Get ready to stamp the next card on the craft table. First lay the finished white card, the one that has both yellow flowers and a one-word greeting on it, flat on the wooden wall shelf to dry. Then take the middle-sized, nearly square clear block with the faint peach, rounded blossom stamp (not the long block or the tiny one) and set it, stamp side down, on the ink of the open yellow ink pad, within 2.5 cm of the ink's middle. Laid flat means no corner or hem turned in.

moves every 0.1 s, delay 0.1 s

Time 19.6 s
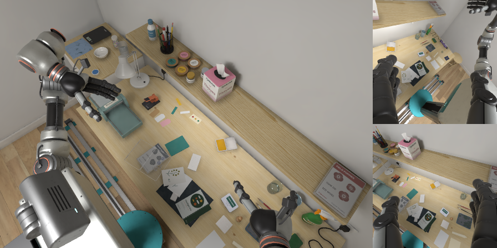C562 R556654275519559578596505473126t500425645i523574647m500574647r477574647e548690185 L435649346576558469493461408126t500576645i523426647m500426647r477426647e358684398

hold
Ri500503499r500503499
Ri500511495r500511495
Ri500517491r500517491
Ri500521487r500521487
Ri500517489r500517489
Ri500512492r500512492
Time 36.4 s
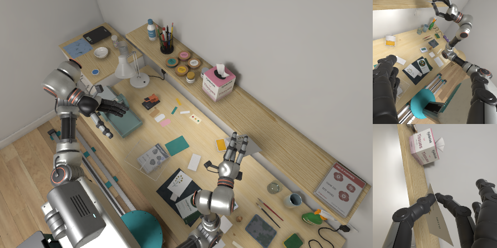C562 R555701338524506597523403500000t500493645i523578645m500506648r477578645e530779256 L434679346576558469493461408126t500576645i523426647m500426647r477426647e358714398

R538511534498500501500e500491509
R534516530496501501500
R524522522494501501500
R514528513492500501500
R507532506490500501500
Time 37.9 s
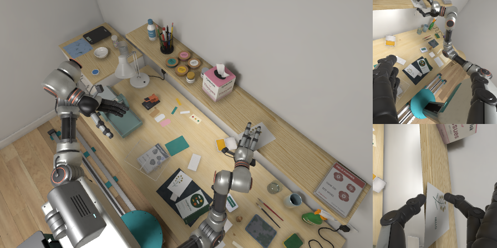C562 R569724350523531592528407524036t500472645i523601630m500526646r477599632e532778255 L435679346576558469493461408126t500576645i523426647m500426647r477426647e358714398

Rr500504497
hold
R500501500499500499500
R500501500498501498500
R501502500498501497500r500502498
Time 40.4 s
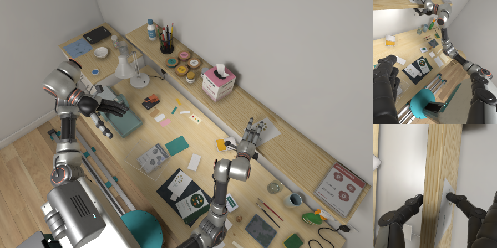C562 R580731358538539584516408536038t500472645i523602629m500528647r477601631e533772258 L434679346576558469493461408126t500576645i523426647m500426647r477426647e358714398

R507502507m500494499
hold
Rm500493499
hold
R501501501t500497500m500496499
R500497501t500491500m500503499
R499493498t500486500m500511499
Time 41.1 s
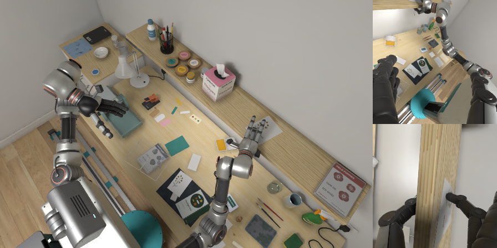C562 R581731359538539584516408536038t500471645i523602629m500527647r477601631e533771259 L434679346576558469493461408126t500576645i523426647m500426647r477426647e358714398

R493493490t500482500m500519500
R485496480t500481500m500522501
R477498470t500482500m500520501
R472499463m500513500
R470500460
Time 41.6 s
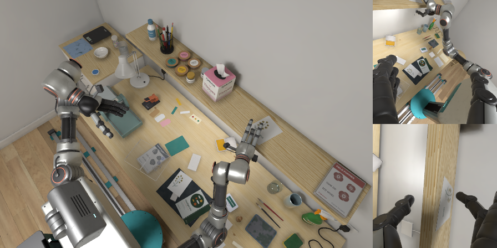C562 R573729349538539584516408535086t500448645i523602629m500552647r477601631e533777253 L434679346576558469493461408126t500576645i523426647m500426647r477426647e358714398

R469501459500500501500
R471507458500502503500
R473513458501505506500
R479523460502508509500
R486532463502511512500e480532486
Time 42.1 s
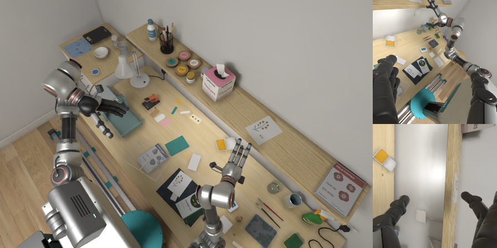C562 R557733326541539583523408532094t500443645i523602629m500556647r477601631e530790242 L434679346576558469493461408126t500576645i523426647m500426647r477426647e358714398

R492539468503514515500e475534488
R496543472504516517500
R498545474504517517500
R499546474504517517500
R500546473504518517500
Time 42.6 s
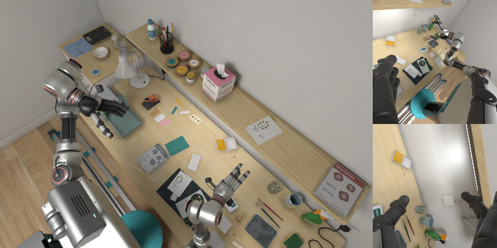C562 R554755309550546573555418514095t500443645i523602629m500556647r477601631e514808234 L435679346576558469493461408126t500576645i523426647m500426647r477426647e358714398

R500546474504518517500
R500546474504517517500
R499546474504517516500
R499546474504518516500
R500545474504518517500
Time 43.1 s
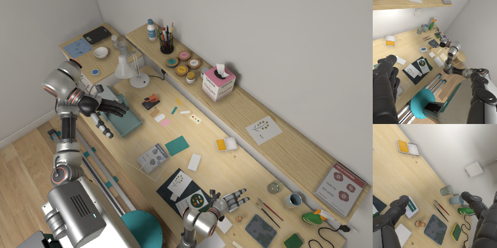C562 R554780294556557561578439486095t500443645i523602629m500556647r477601631e493822226 L435679346576558469493461408126t500576645i523426647m500426647r477426647e358714398

R500545474504517517500
R500546474504517517500
R500545474504517517500
R500545474504517516500
R500545474504517516500
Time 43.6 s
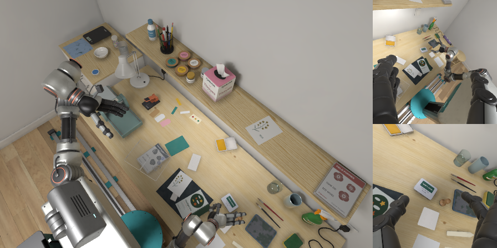C562 R554805280553569549584468455095t500443645i523602629m500556647r477601631e472828223 L435679346576558469493461408126t500576645i523426647m500426647r477426647e358714398

R500544474504517516500e474503497
R500543475503516516500e478502498
R500539477503515514500e482501501
R500530481503512511500e487500501
R500521487502508508500
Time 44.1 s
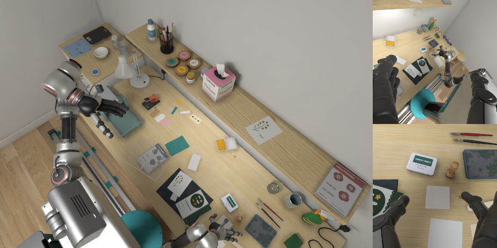C562 R554828266544580540572495430095t500443645i523602629m500556647r477601631e460829222 L435679346576558469493461408126t500576645i523426647m500426647r477426647e358714398

R500511494500504504500
R500504498
hold
hold
R504507503500497500500
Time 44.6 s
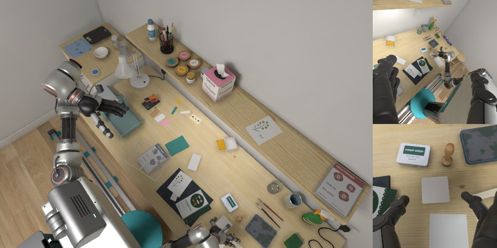C562 R554833263542582539568500427095t500443645i523602629m500556647r477601631e459829222 L435679346576558469493461408126t500576645i523426647m500426647r477426647e358714398

R507515505500494500500
R509520506500491500500
R510523507500490500500t500503500m500498500r500502498
R508521506500493500500t500504500m500497500r500501499
R505517504t500508500i500496503m500491501r500499500
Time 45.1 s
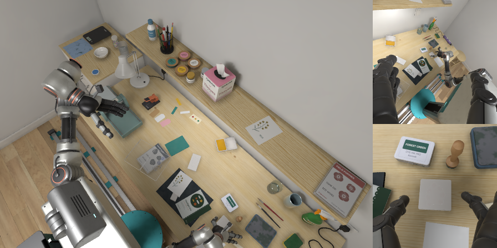C562 R558842267536582544577500437093t500444645i523602629m500555647r477601631e463829218 L435679346576558469493461408126t500576645i523426647m500426647r477426647e358714398

R502515502500499500500t500504500i500501500m500496500r500502498
R501514502t500508500m500493500
R501508501t500507500m500490500
R500503500t500508500m500491500
Rt500507500m500496500
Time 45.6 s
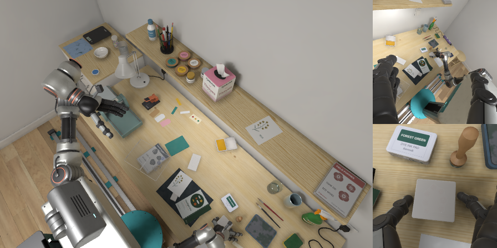C562 R559849268535582545579500438074t500453645i523602629m500545647r477600632e462829218 L435679346576558469493461408126t500576645i523426647m500426647r477426647e358714398

Rt500498500m500496499
Rt500503500i500496504m500488499r500500499
Rt500508499i500494505m500479497r500497503
R500499500t500511499r500494505
R500491501t500515499i500494505m500478497r500494505
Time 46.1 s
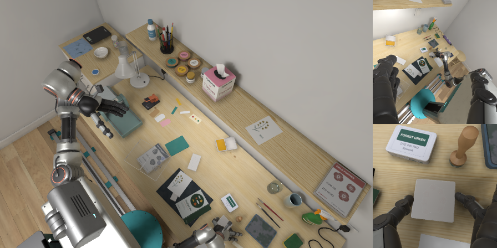C562 R559849268535582545578500438071t500452645i523597634m500541647r477596635e462829218 L435679346576558469493461408126t500576645i523426647m500426647r477426647e358714398

R500480502i500494505r500494504
R500468503i500493505r500495503
R500459504t500515499r500496502
R500456504i500496503r500494503
R500458504i500495503r500493504
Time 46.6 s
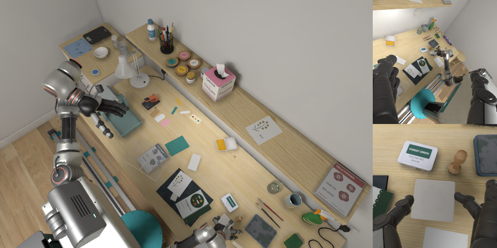C562 R559833269536582545578500438070t500453645i523590639m500541647r477589640e469828223 L435679346576558469493461408126t500576645i523426647m500426647r477426647e358714398

R500466503r500493504e520496509
R500476502i500498501r500494503e516497505
R500487501i500498501
hold
R500499501i500497501r500497501
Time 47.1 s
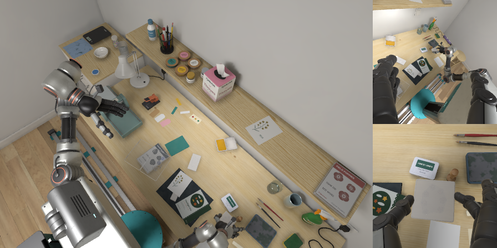C562 R559820270536582544578500438070t500453645i523585642m500542647r477580644e476827226 L435679346576558469493461408126t500576645i523426647m500426647r477426647e358714398

hold
Ri500497501
Ri500496502
B500500505
B500500518
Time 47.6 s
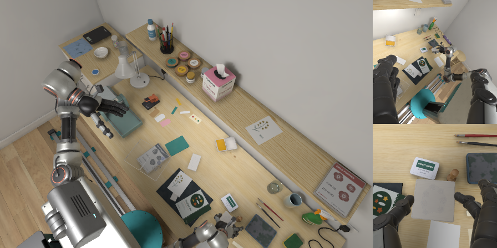C562 R559820271535582545579500438070t500454645i523580644m500542647r477577645e476827226 L434679346576558470493461408126t500576645i523426647m500426647r477426647e357714398

B500500535
B500500550
B500500559
B500500561
B500500555
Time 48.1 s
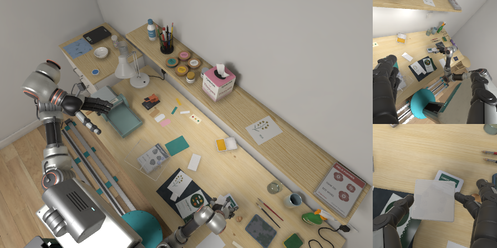C562 R552820300526582550589500454070t500454645i523579645m500542647r477577645e479827240 L415679351580558484510461409126t500576645i523426647m500426647r477426647e330714387

B500500544
R501500499501500500500 B500500528
hold
hold
hold
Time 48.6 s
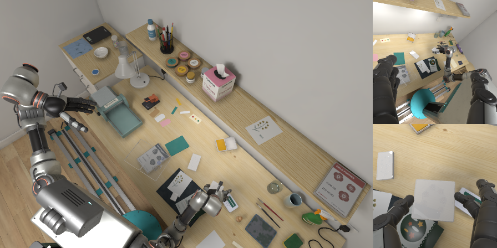C562 R547820313522582553593500462070t500454645i523579645m500542647r477577645e479827247 L406679351581558492518461410126t500576645i523426647m500426647r477426647e318714380

hold
hold
R500501510500501500500
R501503522500503500500
R501505535500504500500
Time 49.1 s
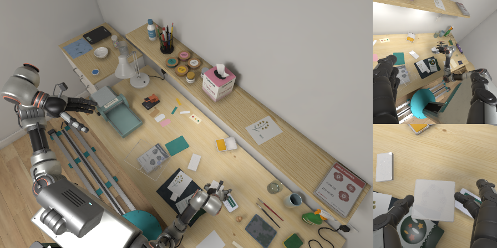C562 R547821317523582553592500460070t500454645i523579645m500542647r477577645e479826250 L406679351581558492518461410126t500576645i523426647m500426647r477426647e318714380

R501506544500505500500
R501506549500506500500
R501507551500507499500
R501507552500507499500
R502507553501507499500e502487529
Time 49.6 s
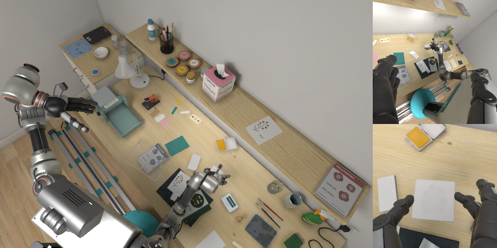C562 R548825346529582549586500449070t500454645i523579645m500542647r477577645e479821266 L406679351581558492518461410126t500576645i523426647m500426647r477426647e318714380

R502507553501506499500e504486528
R501507551501506500500e504484530
R501507550501506500500e503482530
R501506546501506499500e504481528
R500504536500505499500e504484521
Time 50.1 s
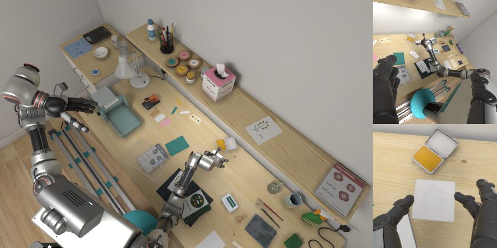C562 R549829371534582546580500441070t500454645i523579645m500542647r477577645e481811283 L406679351581558492518461410126t500576645i523426647m500426647r477426647e318714380

R500503525500504500500
R500502513501502500500
hold
hold
hold
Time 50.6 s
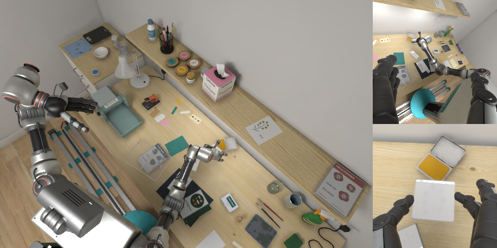C562 R549829378535582545578500438070t500454645i523579645m500542647r477577645e482808287 L406679351581558492518461410126t500576645i523426647m500426647r477426647e318714380

R506503506
R512507514
R517510521
R520513525
R521513527
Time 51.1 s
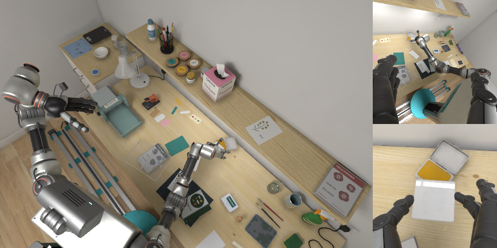C562 R556834386535582545578500438070t500454645i523579645m500542647r477577645e489802292 L406679351581558492518461410126t500576645i523426647m500426647r477426647e318714380

R520513526
R516513520
R511513514
R506513508
R503513504
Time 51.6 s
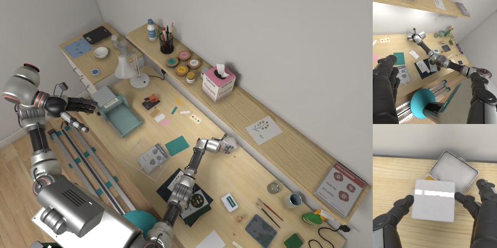C562 R564842396535582545578500438070t500454645i523579645m500542647r477577645e497790300 L406679351581558492518461410126t500576645i523426647m500426647r477426647e318714380

R501512501
R501508501
R500504500
hold
hold
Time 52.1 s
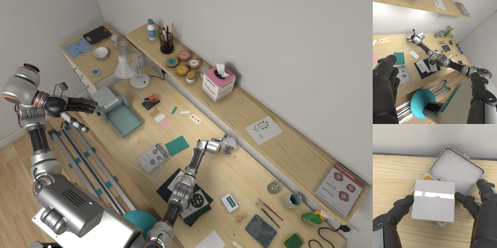C562 R564846396535582545578500438070t500454645i523579645m500542647r477577645e497789300 L406679351581558492518461410126t500576645i523426647m500426647r477426647e318714380

R500500500
Rt500511500i500499500m500483498
Rt500504500m500494500
Rt500499500i500501500m500501500
Rt500499500i500501500m500501500
Rt500498500m500502500
Rt500498500m500502500
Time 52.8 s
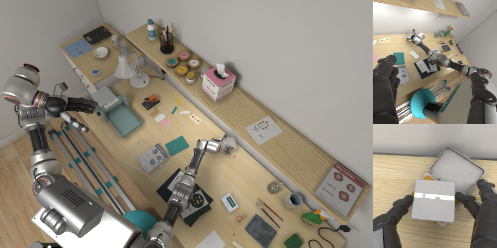C562 R564846396535582545578500438074t500452645i523579645m500544647r477577645e497789300 L406679351581558492518461410126t500576645i523426647m500426647r477426647e318714380

Rt500497501m500503500
Rm500502500
R500498500t500494501i500506497m500505500r500507497
R499490499t500487500i500513492m500513500r500516491
R498480497i500517489r500517491
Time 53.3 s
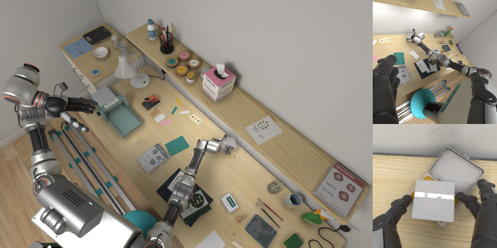C562 R564844396535582545578500438087t500445646i523584642m500550647r477583642e497790300 L406679351581558492518461410126t500576645i523426647m500426647r477426647e318714380

R494473493t500491499i500516489r500515490
R489471487t500497499i500511492r500511492
R482469478t500500499i500507494r500505496
R476469470t500502499r500503498e479528481
R473470465i500503498r500504496
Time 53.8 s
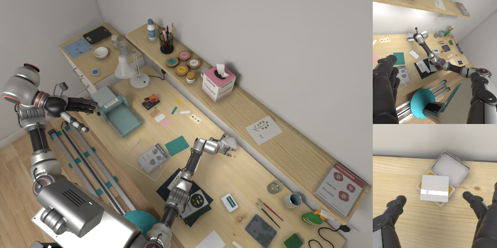C562 R557827387536582546578500438103t500438645i523601630m500559647r477599632e489801293 L406679351581558491518461410126t500576645i523426647m500426647r477426647e318714380

R472470465
R473471466e481515487
R475473469e493514484
R480479476e498510487
R487486483
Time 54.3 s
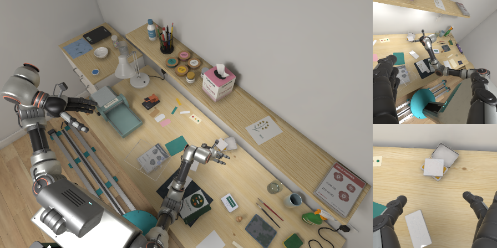C562 R543812369536581546578500438102t500439645i523603629m500559647r477602629e481810285 L406679351581558491518461410126t500576645i523426647m500426647r477426647e318714380

R493493491
hold
hold
hold
hold
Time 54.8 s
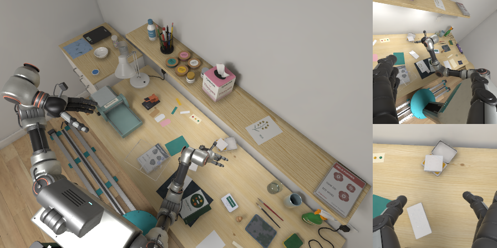C562 R541811367536582545578500438102t500439645i523603629m500559647r477602629e480810284 L406679351581558491518461410126t500576645i523426647m500426647r477426647e318714380

hold
hold
hold
hold
hold
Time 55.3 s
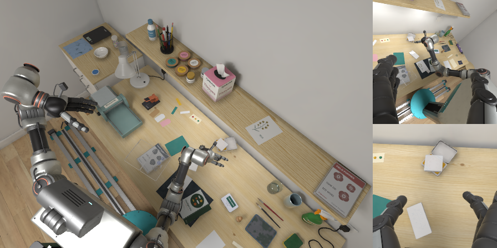C562 R541811367535582545578500438102t500439645i523603629m500559647r477602629e480810284 L406679351581558492518461410126t500576645i523426647m500426647r477426647e318714380

hold
hold
hold
hold
hold
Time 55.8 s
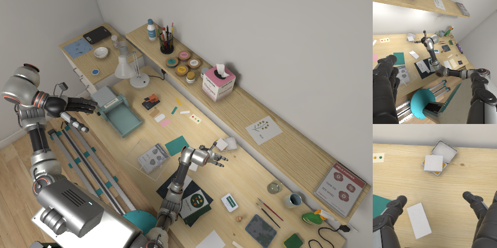C562 R541811367535582545578500438102t500439645i523603629m500559647r477602629e480810284 L406679351581558492518461410126t500576645i523426647m500426647r477426647e318714380

done
